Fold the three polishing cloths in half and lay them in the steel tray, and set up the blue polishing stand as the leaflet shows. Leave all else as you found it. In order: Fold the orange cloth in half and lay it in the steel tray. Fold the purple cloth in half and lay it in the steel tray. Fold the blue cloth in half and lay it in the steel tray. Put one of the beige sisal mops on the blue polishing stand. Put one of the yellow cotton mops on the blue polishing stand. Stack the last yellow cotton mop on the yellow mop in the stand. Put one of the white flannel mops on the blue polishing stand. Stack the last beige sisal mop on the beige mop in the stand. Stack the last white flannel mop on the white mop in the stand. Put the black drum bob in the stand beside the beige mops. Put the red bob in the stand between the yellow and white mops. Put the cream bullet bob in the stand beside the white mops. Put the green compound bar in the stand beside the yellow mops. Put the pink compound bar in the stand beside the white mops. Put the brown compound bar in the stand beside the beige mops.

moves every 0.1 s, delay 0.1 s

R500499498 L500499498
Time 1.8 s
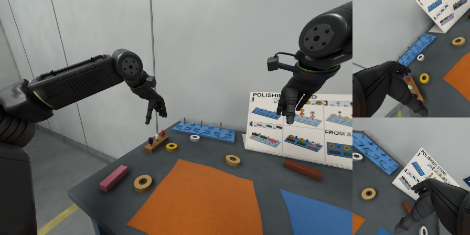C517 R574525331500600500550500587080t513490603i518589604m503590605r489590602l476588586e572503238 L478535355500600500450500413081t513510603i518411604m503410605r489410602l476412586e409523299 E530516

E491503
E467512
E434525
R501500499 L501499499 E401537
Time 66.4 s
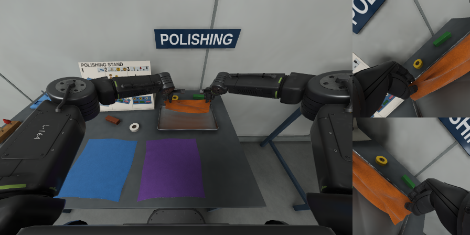C548 R541613381500600500498500600001t514534604i518547605m504547605r489542603l476543592e586544301 L488613380500600500501500400002t514466603i517451605m503451605r490456603l476454592e431552308 E500548

L499496498
Rl500499500
hold
hold
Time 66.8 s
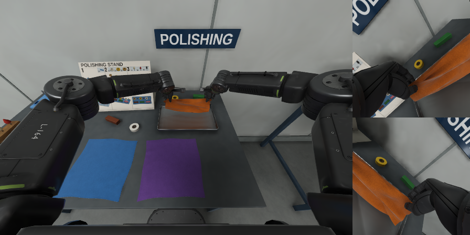C548 R540611381500600500498500600001t514534604i518547605m504547605r489541603l476543592e586543300 L488611380500600500502500400002t514466603i517451605m503451605r490456603l476454592e431551307 E500548

hold
hold
hold
hold
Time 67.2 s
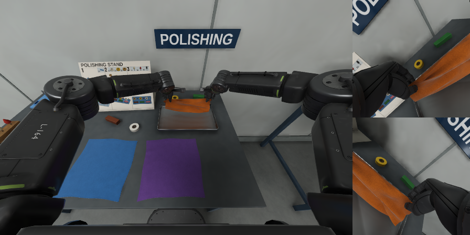C548 R540611381500600500498500600001t514534604i518547605m504547605r489541603l476542592e586543300 L488611380500600500502500400002t514466603i517451605m503451605r490456603l476454592e431551307 E500548

hold
hold
hold
hold
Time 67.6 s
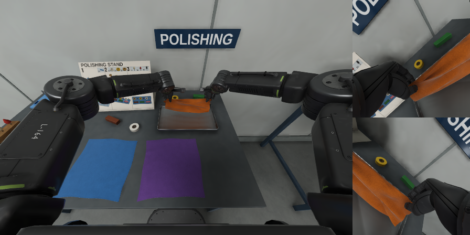C548 R540611381500600500498500600001t514534604i518547605m504547605r489541603l476542592e586543300 L488611380500600500502500400002t514466603i517451605m503451605r490456603l476454592e431551307 E500548

hold
hold
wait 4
R500499497 L499500498
R500499492 L499501493
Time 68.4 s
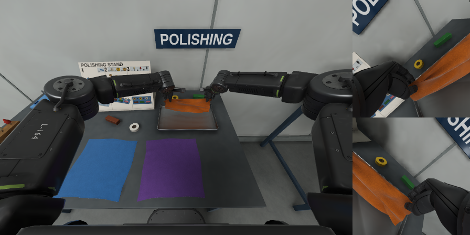C548 R540611381500600500498500600001t514534604i518547605m504547605r489541603l476542592e586543300 L488611380500600500502500400002t514466603i517451605m503451605r490456603l476454592e431551307 E500548

R500500486 L499502486e495497499
R500500478 L499503478e491494498
R499500471 L500504471e488495497
R500500468 L500505468
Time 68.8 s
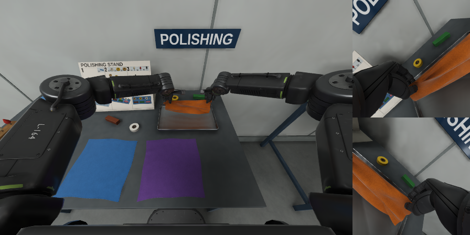C548 R541612377500600500498500600001t514534604i518547605m504547605r489541603l476542592e588543299 L487612376500600501502501400002t514466603i517451605m503451605r490455603l476454592e429550307 E500548

R499501467 L499506467
R500502467e513495490 L499508467
R500503468 L500509468
R500504471 L500510471
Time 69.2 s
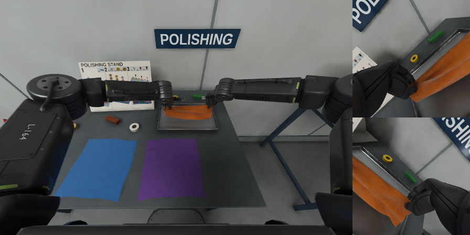C548 R541612366500600500498500600001t514534604i518547605m504547605r489541603l476542592e594541295 L488614366500600501502501400002t514466603i517451605m503451605r490455603l476454592e423550306 E500548

R500506474 L500511475499500500500
R500506480 L499510480
R500505485 L499509485
R499505492 L499509492
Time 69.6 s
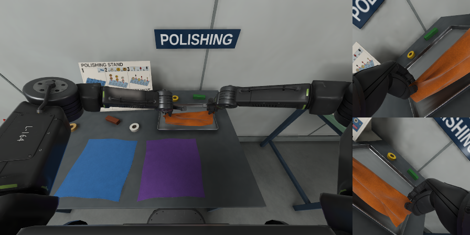C548 R541614358500600500498500600001t514534604i518547605m504547605r489541603l476542592e598541292 L488618357500600501502501400002t514466603i517451605m503451605r490455603l476454592e421551305 E500548

R499507497 L499510498
R499510503 L499512502
R500513506 L499513506e506506502
R500514509 L499513508
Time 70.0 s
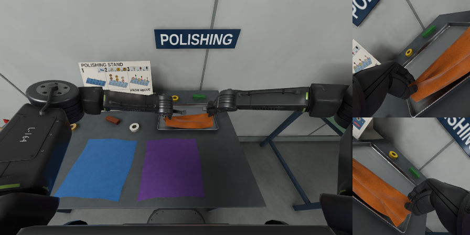C548 R541617356500600500498500600001t514534604i518547605m504547605r489541603l476542592e599543292 L488622355500600500502500400002t514466603i517451605m503451605r490455603l476454592e421553305 E500548

R500514511 L499512509
R500513512 L499511509
R499512512 L499510509
R500512512e489506509 L499509510
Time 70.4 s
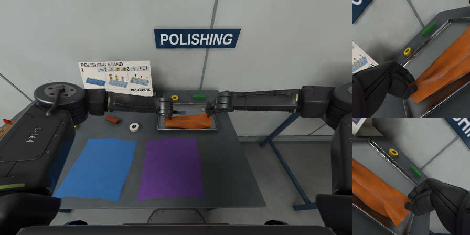C548 R541622360500600500498500600001t514534604i518547605m504547605r489541603l476542592e596545294 L488626359500600500502500400002t514466603i517451605m503451605r490455603l476454592e423555306 E500548

R499512513 L499508510
R500512513 L499508510
R499512513 L500508509
R500511513 L499508510
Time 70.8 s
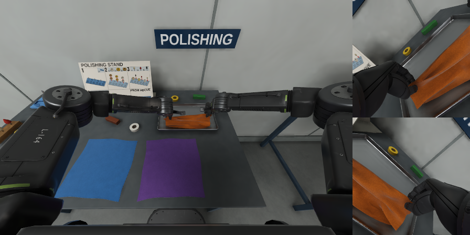C548 R541626365500600499498501600001t514534604i518547605m504547605r489541603l476542592e593548297 L488630362500600500502500400002t514466603i517451605m503451605r490455603l476454592e425558306 E500548

R500511513 L499508510
R500511514 L499508510
R500511514 L499507510
R499510514 L500506510
